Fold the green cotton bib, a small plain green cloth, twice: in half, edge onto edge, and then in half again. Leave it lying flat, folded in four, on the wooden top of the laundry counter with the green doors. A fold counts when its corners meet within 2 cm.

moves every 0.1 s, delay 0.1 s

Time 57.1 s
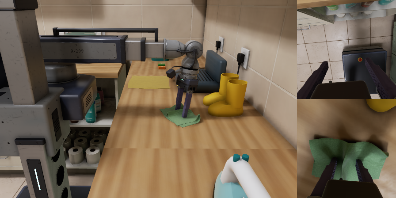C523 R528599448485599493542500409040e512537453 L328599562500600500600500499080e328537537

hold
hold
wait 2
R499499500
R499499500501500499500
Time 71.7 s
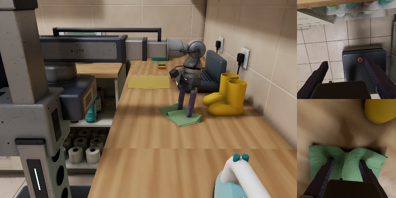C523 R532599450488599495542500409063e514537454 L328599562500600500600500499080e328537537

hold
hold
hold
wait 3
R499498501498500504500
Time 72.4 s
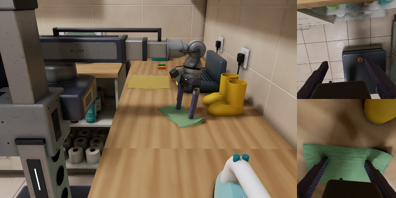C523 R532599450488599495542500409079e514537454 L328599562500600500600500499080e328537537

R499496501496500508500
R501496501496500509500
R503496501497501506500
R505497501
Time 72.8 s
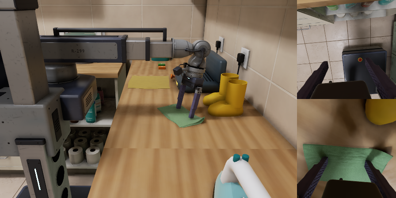C523 R533598450480597490541500409080e520537456 L328599562500600500600500499080e328537537

R507498502499500501500
hold
hold
R500499500
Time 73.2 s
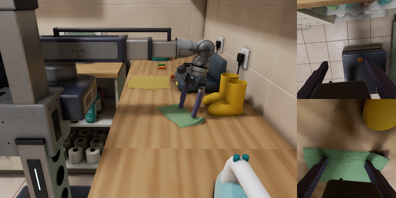C523 R535598451479597490541499409080e523537457 L328599562500600500600500499080e328537537

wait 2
R499499501501500499500
R499500501502500498500
R499500501502500497500
R499500500502500497500
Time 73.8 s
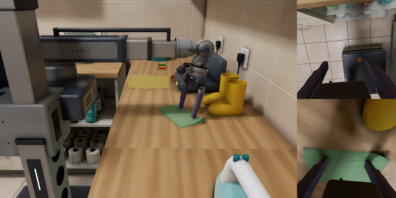C523 R535598451480598491541500409080e522537456 L328599562500600500600500499080e328537537

R499500501501500497500
R499500500501500497500
R500500501501500497500
R500500500
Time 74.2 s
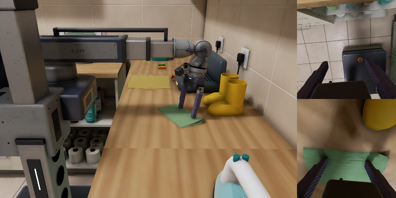C523 R534598451484599493541500409080e519537455 L328599562500600500600500499080e328537537

R500500501501500498500
R499500501501500498500
R499500500501500498500
R499500500501500498500
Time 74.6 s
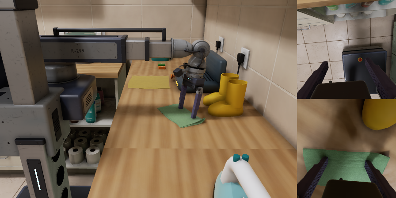C523 R535599451487599494541500409080e518537455 L328599562500600500600500499080e328537537

R500500501501500498500
R499500501501500497500
R500499500500500500500
R500499501500500500500
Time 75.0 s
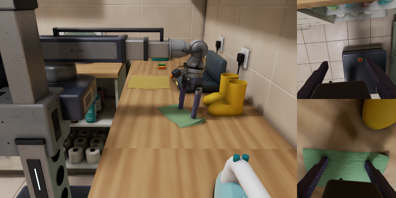C523 R534599451490599495541500409080e516537454 L328599562500600500600500499080e328537537

hold
hold
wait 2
R500500501501500499490
R500500501501500499490
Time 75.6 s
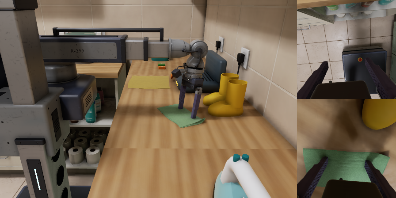C523 R535599451489599495541500409080e516537454 L328599562500600500600500499080e328537537

R500500501501500499490
hold
R500500500500500500490
R500500500500500501500
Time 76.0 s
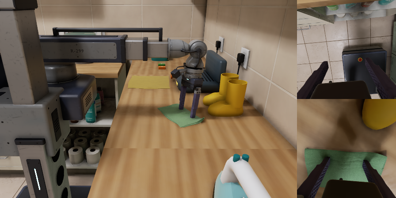C523 R535599451491599496541500409071e515537454 L328599562500600500600500499080e328537537

hold
hold
hold
hold
R500499501500500501500
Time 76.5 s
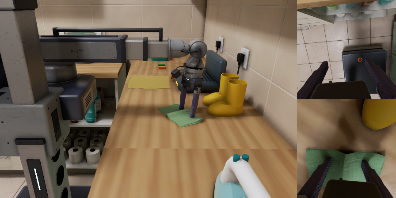C523 R535599451491599496542500409065e516537454 L328599562500600500600500499080e328537537

R500499501499500502500
hold
hold
R500499500500500501490
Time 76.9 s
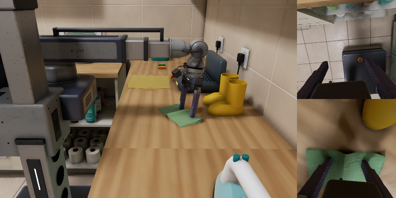C523 R535599451489599495542500409065e516537455 L328599562500600500600500499080e328537537

R500499500500500501490
R500499500500500500490
hold
hold
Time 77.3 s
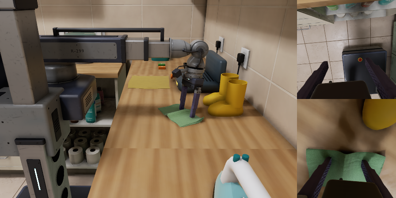C523 R535599451489599495542500409057e517537455 L328599562500600500600500499080e328537537

R500499501500500501494
hold
hold
hold
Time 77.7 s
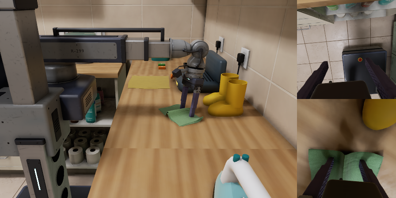C523 R535599451488599494542500409051e517537455 L328599562500600500600500499080e328537537

hold
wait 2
R500499500500500500490
R500499500500500500490
hold
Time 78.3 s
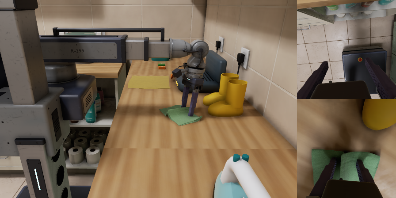C523 R535599451488599494542500409041e517537455 L328599562500600500600500499080e328537537

R500499501
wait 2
R500498501499500502500
R500498501498500505500
R500497501498500506500
R500496500498500506500
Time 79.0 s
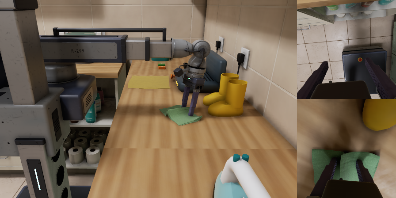C523 R535598451484598493542500409041e520537456 L328599562500600500600500499080e328537537

hold
R499498500499500502503
hold
hold
hold
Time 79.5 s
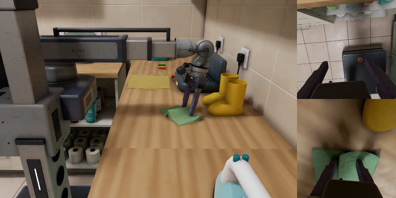C523 R535598451480598491542500409041e522537456 L328599562500600500600500499080e328537537

R500499500500500500503
hold
hold
R499499501
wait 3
R497498499499500501500
R493497498498501503500
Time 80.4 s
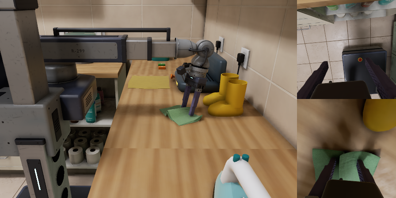C523 R535598451480598491542500409044e522537457 L328599562500600500600500499080e328537537

R488497496
R485498494
R484499494501500499500
R487500495501500497500
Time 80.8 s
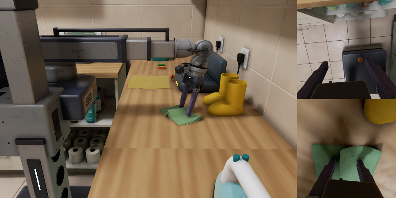C523 R530597449478597490541500409044e518537455 L328599562500600500600500499080e328537537

R492501498501500496500
R496501499501500496500
hold
R500499500501500499500
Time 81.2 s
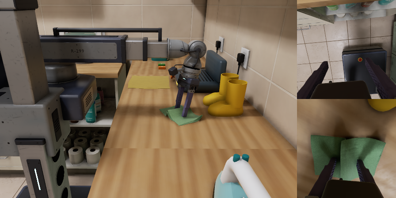C523 R528598448482598491541500409044e514537454 L328599562500600500600500499080e328537537

R500499501
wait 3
R499499500500500500460
R499499500500500500460
R500499500500500500460
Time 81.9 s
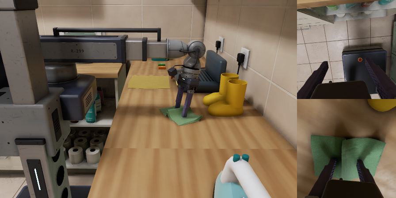C523 R528598448482598492541500409044e514537454 L328599562500600500600500499080e328537537

hold
R500499500500500500490
R499499500500500500490
R499499501500500500490
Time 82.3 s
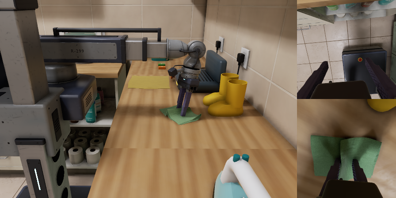C523 R528598448482598492541500409016e514537453 L328599562500600500600500499080e328537537

R499499501500500500493
R499499501500500500492
R500499501500500500494
R500500502500500500495
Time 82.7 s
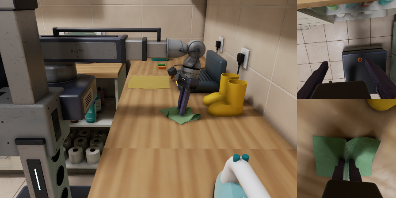C523 R528598448483598492541500409010e514537454 L328599562500600500600500499080e328537537

R500500501501500500495
R500500501501500500495
hold
hold
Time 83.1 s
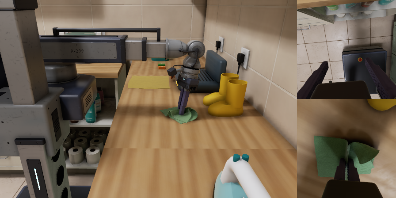C523 R528598448483598492541500409005e514537454 L328599562500600500600500499080e328537537

hold
R500499501
R500499501500500500490
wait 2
R500499501500500500540
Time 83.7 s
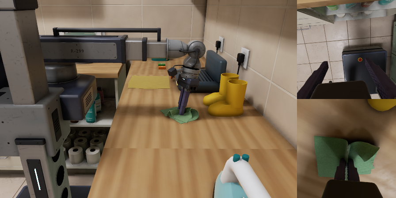C523 R528598448482598492541500409004e514537454 L328599562500600500600500499080e328537537

hold
hold
hold
hold
hold
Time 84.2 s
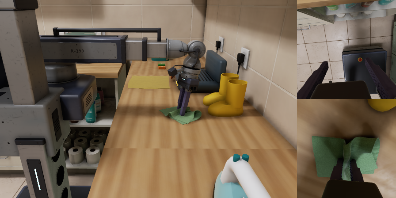C523 R528598448482598492541500409024e514537454 L328599562500600500600500499080e328537537

hold
hold
hold
hold
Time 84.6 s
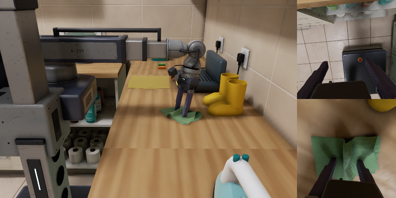C523 R528598448482598492541500409044e514537454 L328599562500600500600500499080e328537537

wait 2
R499499500500499499500
R499500500501499498500
R499500500501499497500
R500500500501500497500
R500500501501500497500
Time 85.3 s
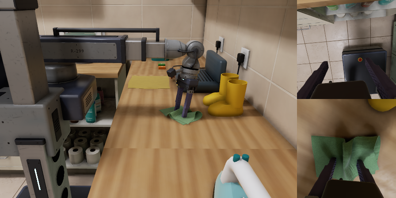C523 R528599448485599493542500409044e512537453 L328599562500600500600500499080e328537537

hold
R500500500501500498500
R500499500500500500500
R500499501500500500500
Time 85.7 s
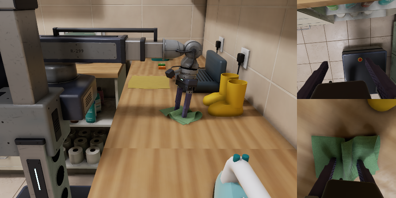C523 R528599448488599494542500409044e511537453 L328599562500600500600500499080e328537537

hold
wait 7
R500499500500500500536
hold
hold
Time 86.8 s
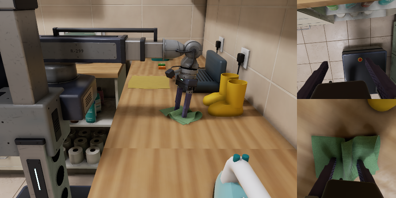C523 R528599448487599494542500409046e511537453 L328599562500600500600500499080e328537537

hold
R500499501
hold
hold
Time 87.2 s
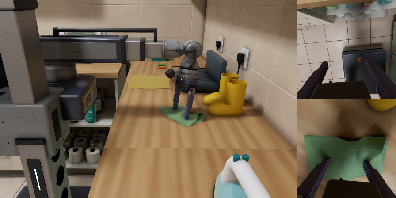C523 R528599448487599494542500409080e511537453 L328599562500600500600500499080e328537537

hold
hold
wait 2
R500498501498500505500
R500495501496500510500
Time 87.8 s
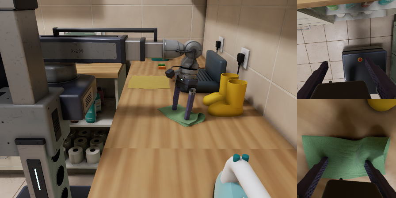C523 R528599448487599494542500409080e512537453 L328599562500600500600500499080e328537537

R498492500495500514500
R496490499495500514500
R495492499496500509500
hold
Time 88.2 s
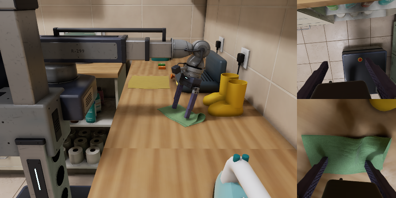C523 R527596448471595487542501409080e521537456 L328599562500600500600500499080e328537537

R498498500
hold
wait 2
R501499499500499500470
R502499498500497500500
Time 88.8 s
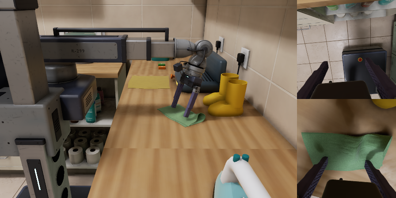C523 R527596448470594486542500409080e521537456 L328599562500600500600500499080e328537537

R503500498500496499500
R502500498500496498500
R501501499501497497500
R501501499502497496500
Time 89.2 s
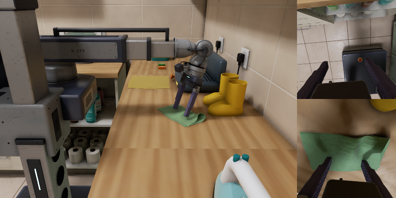C523 R528596447472595485546500411055e520537456 L328599562500600500600500499080e328537537

R501502499503498495500
R500502500502499495500
hold
R499500501501500498500
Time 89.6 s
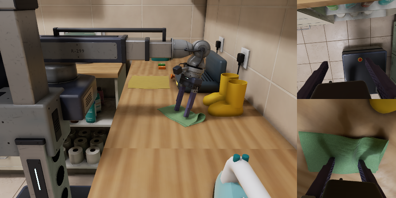C523 R528597446477597487548500412050e517537455 L328599562500600500600500499080e328537537

hold
hold
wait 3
R499499500501500499500
R499500500501500497500
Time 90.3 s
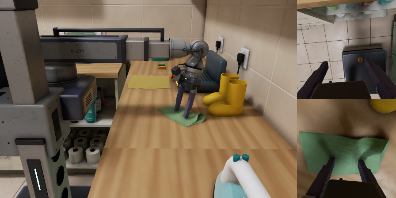C523 R528597446478597488548500412050e516537454 L328599562500600500600500499080e328537537

R499501500502500496500
R499501500502500496500
R499500500502500497500
R499500501501500497500
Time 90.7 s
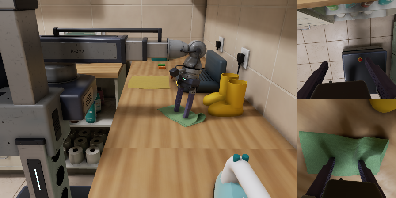C523 R528598446483598491548500412050e513537453 L328599562500600500600500499080e328537537

R500500501501500497500
R500500501501500497500
R500500500501500498500
R499500500501500498500
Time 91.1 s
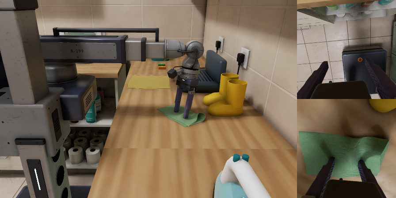C523 R528599446486599492548500412050e511537452 L328599562500600500600500499080e328537537

R499500500502500498500
R500500501502500497500
R500499500500500500500
hold
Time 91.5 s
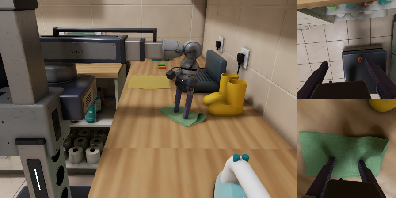C523 R528599446489599494548500412050e510537452 L328599562500600500600500499080e328537537

R500499501500500501500
hold
hold
hold
